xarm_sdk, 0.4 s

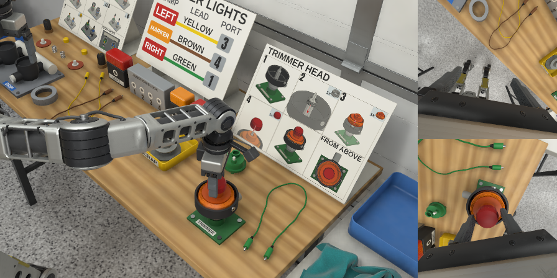R 216 -691 149, 1 0 -100, -100 0 -1, 56. L 398 -66 296, 0 0 -100, 0 -100 0, 110. Camera -535 -872 981, 72 19 -67, 26 -97 0
right.set_servo_cartesian([216.1, -690.7, 149.2, -179.7, 0.0, -90.0])
right.set_gripper_position(436)
left.set_servo_cartesian([398.2, -66.3, 296.3, 180.0, 0.0, 0.0])
left.set_gripper_position(850)

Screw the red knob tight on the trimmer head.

right.set_servo_cartesian([216.2, -690.7, 149.2, -180.2, 0.0, -73.9])
left.set_servo_cartesian([398.2, -66.2, 296.2, 180.0, 0.0, 0.1])
